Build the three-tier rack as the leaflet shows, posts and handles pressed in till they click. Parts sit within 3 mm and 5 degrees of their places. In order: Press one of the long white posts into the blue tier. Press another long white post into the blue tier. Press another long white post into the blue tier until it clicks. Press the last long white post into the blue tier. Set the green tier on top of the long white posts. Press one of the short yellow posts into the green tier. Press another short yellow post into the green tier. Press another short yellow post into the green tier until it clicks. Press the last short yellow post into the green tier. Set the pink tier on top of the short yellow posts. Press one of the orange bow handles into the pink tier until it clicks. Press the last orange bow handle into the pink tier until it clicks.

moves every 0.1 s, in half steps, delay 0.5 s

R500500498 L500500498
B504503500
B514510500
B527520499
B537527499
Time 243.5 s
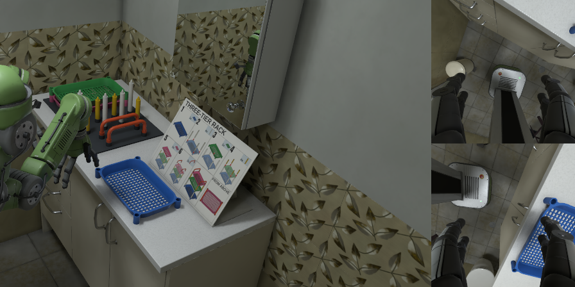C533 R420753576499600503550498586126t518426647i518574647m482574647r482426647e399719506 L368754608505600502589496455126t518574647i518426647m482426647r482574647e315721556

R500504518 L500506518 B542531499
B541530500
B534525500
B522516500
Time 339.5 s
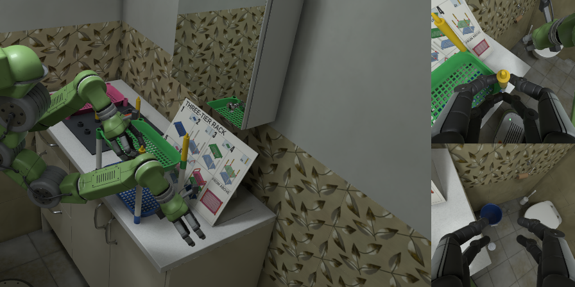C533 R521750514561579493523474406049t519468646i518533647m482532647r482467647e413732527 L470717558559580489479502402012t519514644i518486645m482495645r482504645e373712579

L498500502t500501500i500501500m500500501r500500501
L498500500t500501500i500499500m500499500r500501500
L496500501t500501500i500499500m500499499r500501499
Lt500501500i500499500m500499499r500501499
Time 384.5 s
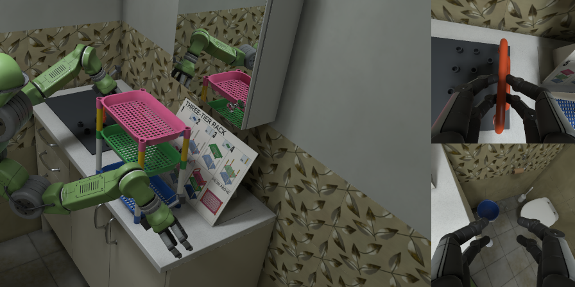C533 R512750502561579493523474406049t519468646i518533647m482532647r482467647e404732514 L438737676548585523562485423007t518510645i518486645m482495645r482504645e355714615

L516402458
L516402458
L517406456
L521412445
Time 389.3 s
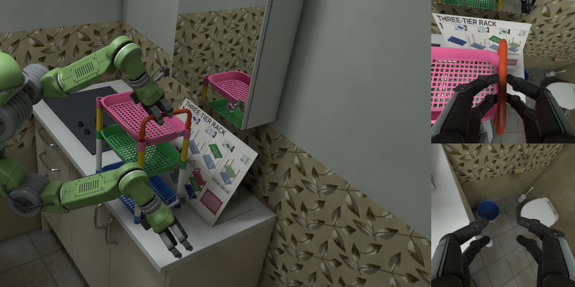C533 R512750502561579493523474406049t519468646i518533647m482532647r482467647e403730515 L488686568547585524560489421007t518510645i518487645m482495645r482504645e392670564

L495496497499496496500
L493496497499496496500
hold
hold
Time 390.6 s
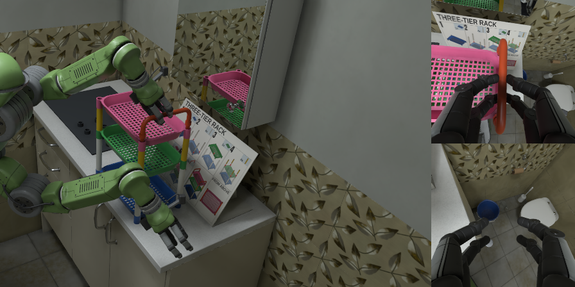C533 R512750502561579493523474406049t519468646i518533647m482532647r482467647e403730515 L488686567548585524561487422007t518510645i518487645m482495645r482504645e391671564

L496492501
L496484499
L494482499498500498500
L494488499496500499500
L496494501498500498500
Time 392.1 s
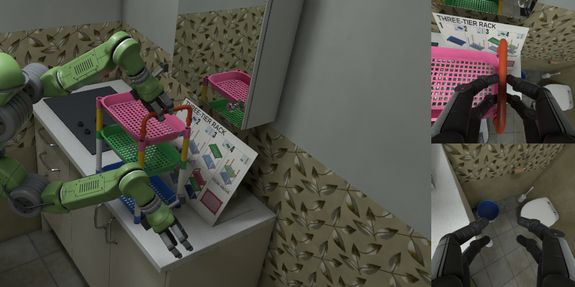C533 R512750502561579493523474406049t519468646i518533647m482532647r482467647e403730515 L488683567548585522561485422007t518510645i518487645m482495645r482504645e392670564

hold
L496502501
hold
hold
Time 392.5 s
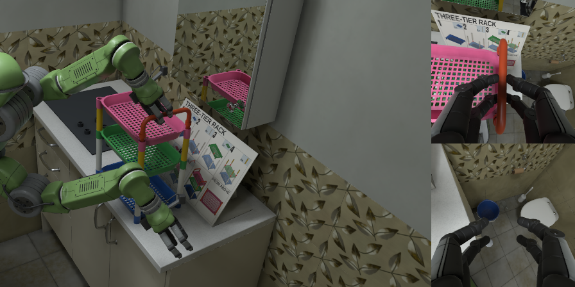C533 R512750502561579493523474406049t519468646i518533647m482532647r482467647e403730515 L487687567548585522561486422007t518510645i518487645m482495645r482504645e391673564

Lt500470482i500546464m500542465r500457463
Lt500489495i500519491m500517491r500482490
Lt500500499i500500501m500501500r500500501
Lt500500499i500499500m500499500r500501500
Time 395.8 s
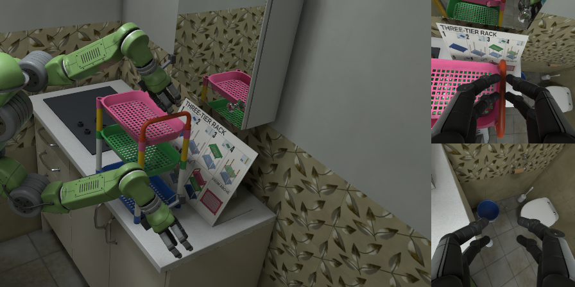C533 R512750502561579493523474406049t519468646i518533647m482532647r482467647e403730515 L492678573548585522561486422004t518509647i518490647m482488646r482508647e394661568

L494534501t501495498i500507497m500505498r500494497
L496542501498500500500m500505497r500491496
L496550501i500507497r500489496
L498558500t500495498i500507497
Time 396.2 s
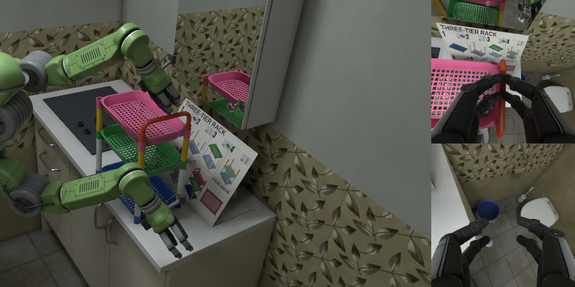C533 R512750502561579493523474406049t519468646i518533647m482532647r482467647e403730515 L492679573548585522561485422000t518506647i518493648m482492647r482506647e394662568

L500558500
L500556500t500496498i500506497
hold
hold
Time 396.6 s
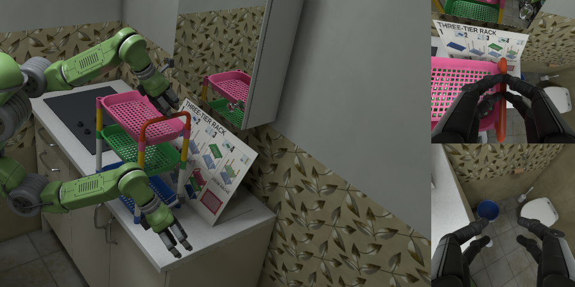C533 R511750502561579493523474406049t519468646i518533647m482532647r482467647e403730515 L492682573551583522561483422000t519506647i518494647m482491646r482509647e393667568

L500538500
L500520500
L500504500t500497498
L498488500i500505497
L496470501
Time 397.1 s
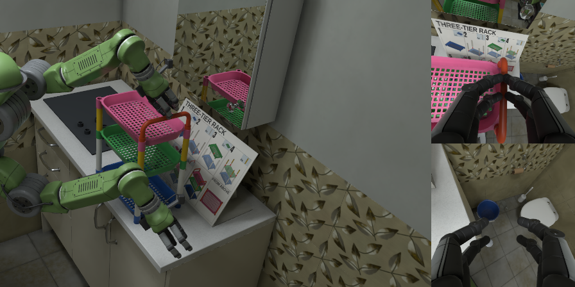C533 R511750502561579493523474406049t519468646i518533647m482532647r482467647e403730515 L492682573551583521561482423000t519506647i518493647m482492646r482511647e393668568

L491456508
L473458536502500500500t500499499i500503499m500503499r500496498
L457470568504500499500t500503500i500499500m500501500r500502499
L449486588t500507500i500494500m500497500r500506500
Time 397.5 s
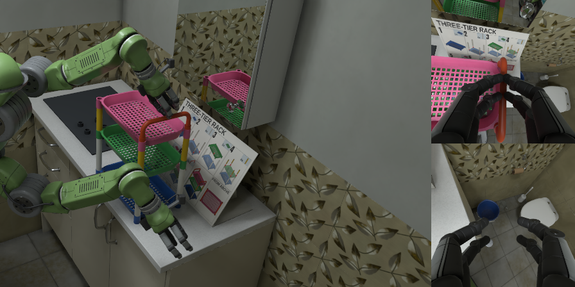C533 R512750502561579493523474406049t519468646i518533647m482532647r482467647e403731515 L492681573549585521561484423000t519506647i518494647m482491647r482508648e394664568

L445496599502500502500t500504500i500495500m500498500
L443500601505500503500t500505500i500494500m500496500r500506500
L445500599m500496500r500505500
L444500597504498501500t500503500i500497500r500504500
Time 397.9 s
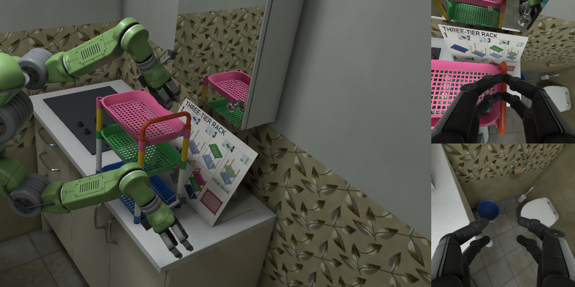C533 R512750502561579493523474406049t519468646i518533647m482532647r482467647e403730515 L489674578548585522561485422000t518507646i518493647m482492646r482505647e392662572

L442502598t500503500i500497500m500496500r500504500
L442510598502498502500t500502500
L445520599503498504500t500502500i500498500m500497500r500503500
L446530597504500501500
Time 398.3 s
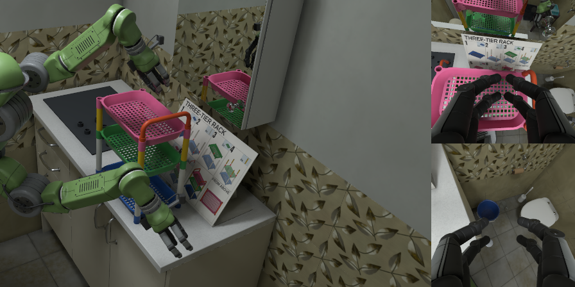C533 R512750502561579493523474406049t519468646i518533647m482532647r482467647e403730515 L479673599548584524561487422009t519513646i518487646m482489646r482511647e388670583

L447538592504500501500t500502500i500498500m500497500r500503500
L450548586i500498500
L451554581502498502500t500502500i500497500m500497500r500503500
L455564579504498501500
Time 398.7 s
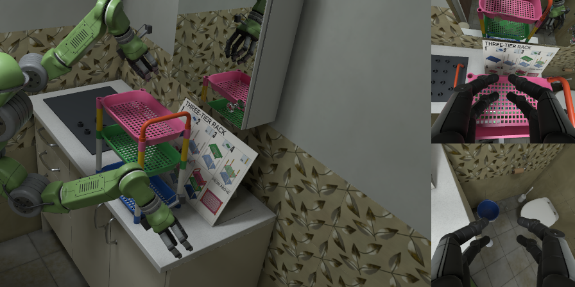C533 R512750502561579493523474406049t519468646i518533647m482532647r482467647e403730515 L467675619548584526562489422016t518516646i518484646m482485646r482515647e382676594

L456568576t500502500i500498500m500498500r500502500
L459576570
L462582565502500502500t500502500i500498500m500498500r500502500
L467590556m500499500r500501500
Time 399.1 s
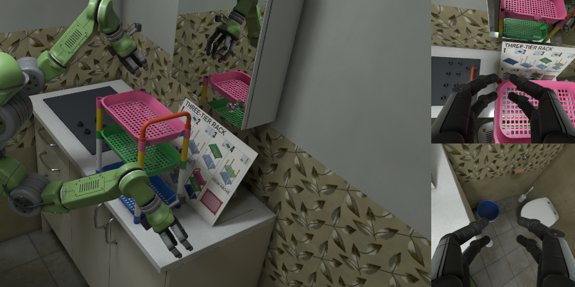C533 R512750502561579493523474406049t519468646i518533647m482532647r482467647e403730515 L457684639547584528562491422020t518518646i518482646m482482646r482518647e374687603

L469594549m500499500r500501500
L474600540502498500500t500501500i500499500
L478602533i500499500m500499500r500501500
L481606528502500500500
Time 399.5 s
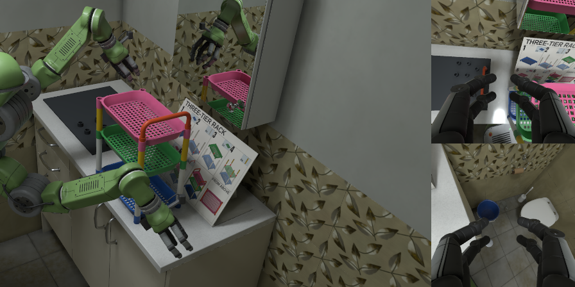C533 R512750502561579493523474406049t519468646i518533647m482532647r482467647e403730515 L449699655547583529562492422024t518520646i518480647m482480646r482520647e367699609

L484606524t500501500i500499500m500499500r500501500
L486602521
L489594518
L495574515
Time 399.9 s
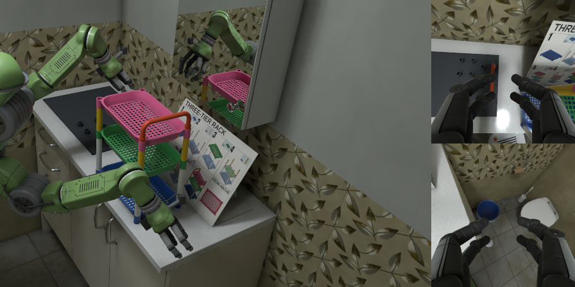C533 R512750502561579493523474406049t519468646i518533647m482532647r482467647e403730514 L443720665546583531563494422027t518522646i518479647m482479647r482521647e360713610

L500548510
L499522504
hold
L498498498
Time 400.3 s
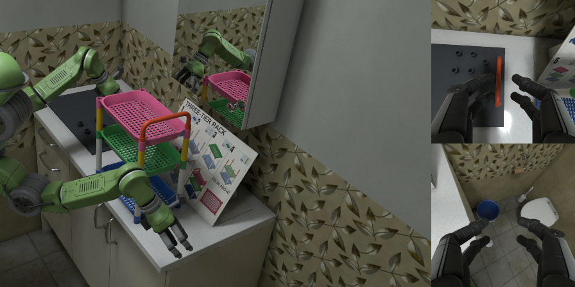C533 R512750502561579493523474406049t519468646i518533647m482532647r482467647e403730514 L440743670546583531562494422029t518523646i518478647m482478647r482522647e354723609

hold
hold
hold
L500510502
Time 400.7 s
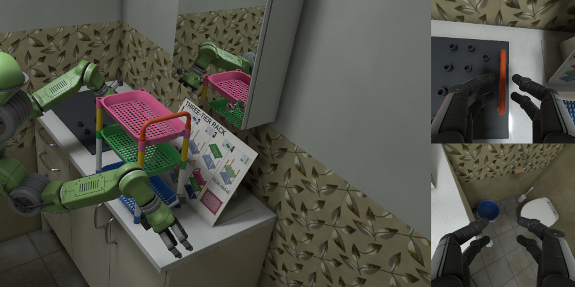C533 R512750502561579493523474406049t519468646i518533647m482532647r482467647e403730514 L441752672546583531562494422029t518523646i518478647m482478647r482522647e353725609

L505524505502500500500i500501500r500499500
L507532507t500499500m500501500
L505534505t500498500i500502500m500502500
L503536504t500493498i500510497m500511497r500489497
L500532502t500499500i500502500m500502500r500497500
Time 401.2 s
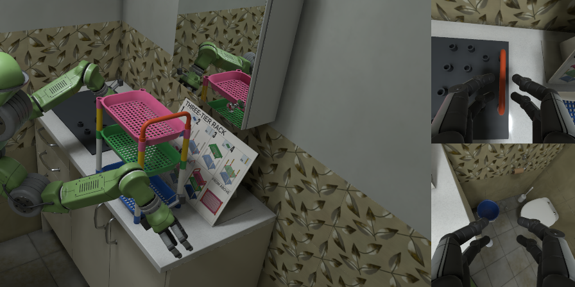C533 R512750502561579493523474406049t519468646i518533647m482532647r482467647e403730514 L441753672546583531562494422029t518523646i518478647m482478647r482522647e353725609

L500528502t500497501i500504501m500504501r500496501
L500522500t500498501i500502501m500502501r500498501
L500512500t500496500i500504500m500504500r500495500
L498502500t500495500i500505500m500505500r500494500
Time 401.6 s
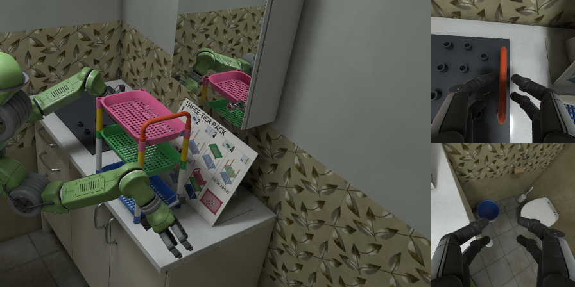C533 R512750502561579493523474406049t519468646i518533647m482532647r482467647e403730514 L443760674546583532562495422023t518520646i518481646m482481646r482519646e353726609

Lt500495500i500505500m500505500r500495500
Lt500501500i500501500m500505500r500495500
Lt500501500i500500499m500505500r500495500
Lm500505500r500495500
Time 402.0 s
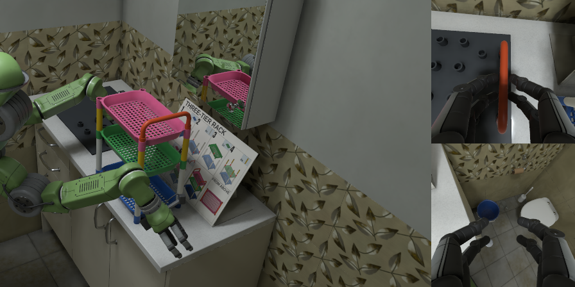C533 R512750502561579493523474406049t519468646i518533647m482532647r482467647e403730514 L444765674546583532562495422014t518516646i518485646m482486646r482513647e353727609

Lm500505500r500496500
Lt500487495i500517493m500516492r500484492
Lt500470483i500540474m500537472r500462471
Lt500459470i500553453m500549449r500450448
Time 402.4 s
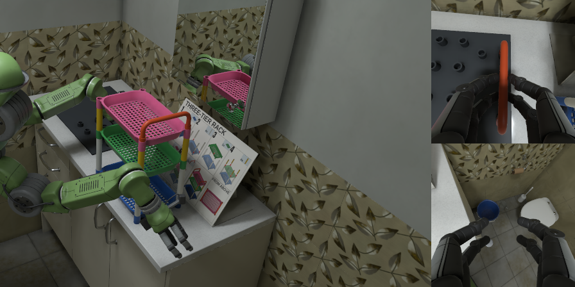C533 R512750502561579493523474406049t519468646i518533647m482532647r482467647e403730514 L443765674546583532562495422014t519516647i518486647m482491647r482508647e353728609

Lt500458468i500553449m500550447r500450445
Lt500459468m500549448r500450446
Lt500460469m500549449r500450447
hold
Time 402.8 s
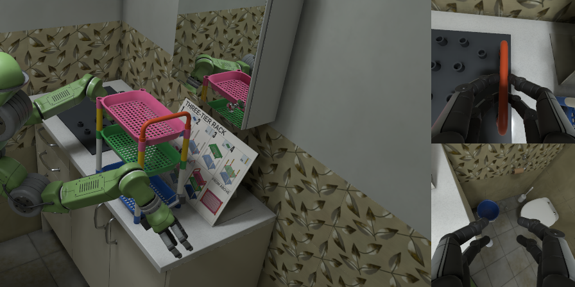C533 R512750502561579493523474406049t519468646i518533647m482532647r482467647e403730514 L443765674546583532562495422009t519513646i518488646m482495646r482505646e353728609

hold
L498482498
L497462496
L498438488
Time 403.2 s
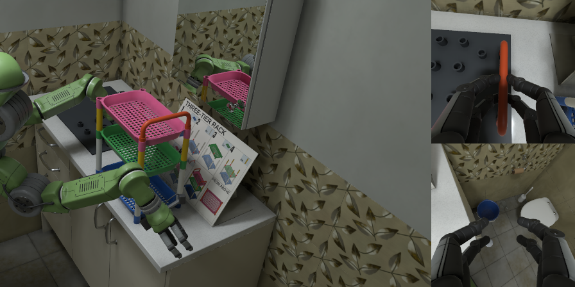C533 R512750502561579493523474406049t519468646i518533647m482532647r482467647e403730514 L443765674546583532562495422007t519511645i518489645m482496645r482504645e353727609

L497422476
L497406466
L497400458
L499396455
L497394456
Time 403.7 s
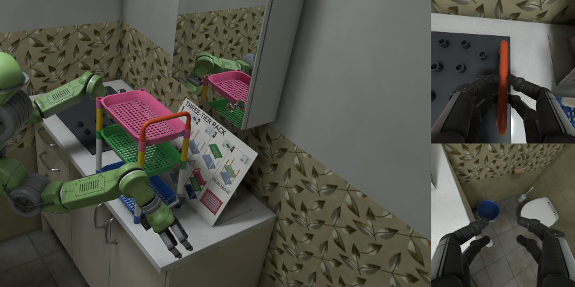C533 R512750502561579493523474406049t519468646i518533647m482532647r482467647e403730514 L443760674546583532562495422007t519511645i518489645m482496645r482504645e354726609

L497396456
L497396456
L499394455
L499396455
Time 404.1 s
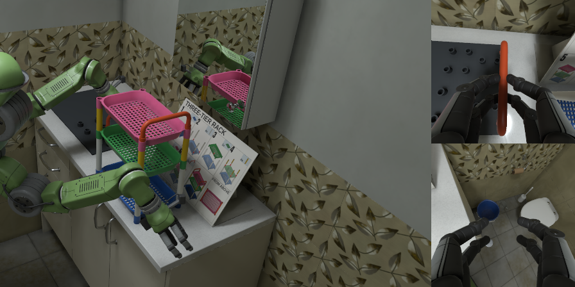C533 R512750502561579493523474406049t519468646i518533647m482532647r482467647e403730514 L443740666547582532562495422007t519511645i518489645m482496645r482504645e356721607

L497396454
L497396454
L497396454
L498400449500502500500
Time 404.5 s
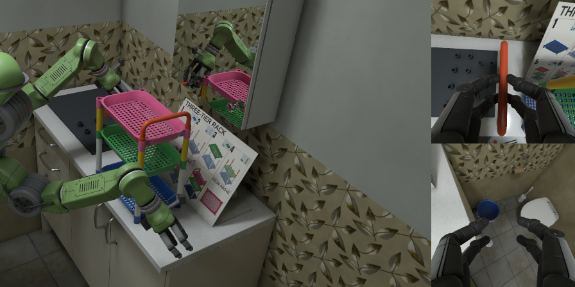C533 R512750502561579493523474406049t519468646i518533647m482532647r482467647e403730514 L443716656547582532562495422007t519511645i518488645m482496645r482504645e361711606

L496406440
L496418429
Re502502500 L497450417t500461471i500553449e493450455
L497484415
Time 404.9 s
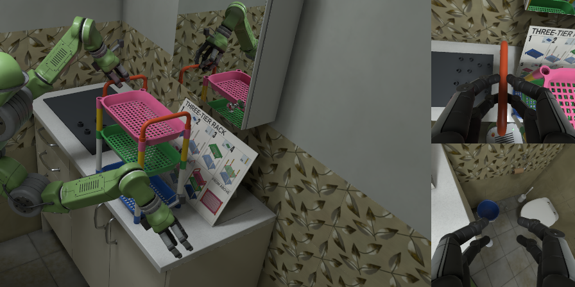C533 R512750502561579493523474406049t519468646i518533647m482532647r482467647e403730515 L444697647547582532562495422007t519511645i518489645m482496645r482504645e366698603

L497514444500502500500
L496530478
L496524499
L496510503498500500500
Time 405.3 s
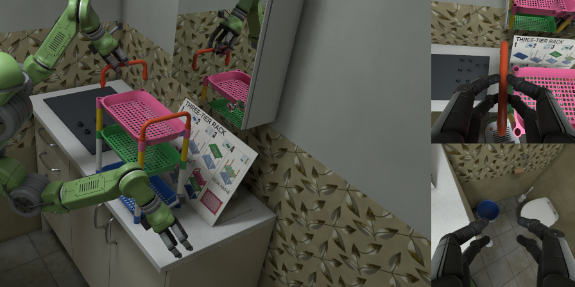C533 R512750502561579493523474406049t519468646i518533647m482532647r482467647e403731515 L444678633547582532562495422007t519511645i518489645m482496645r482504645e366685596

hold
hold
hold
hold
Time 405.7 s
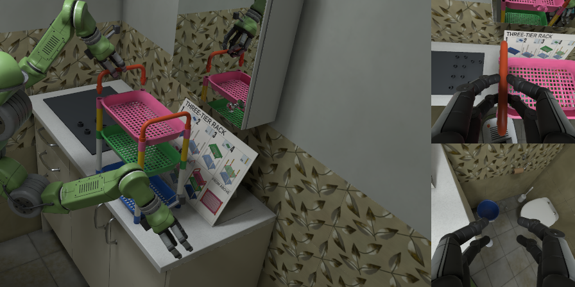C533 R512750502561579493523474406049t519468646i518533647m482532647r482467647e403731515 L443681623547582532561495421007t519511645i518489645m482496645r482504645e364688591

L498498498
hold
hold
L496498499
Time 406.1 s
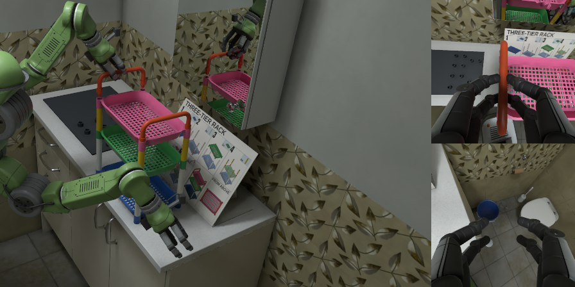C533 R512750502561579493523474406049t519468646i518533647m482532647r482467647e403731515 L444682624547583531561495421007t519511645i518489645m482496645r482504645e364688591

hold
hold
L496502501503500504500i500553448
L498504502506500507500
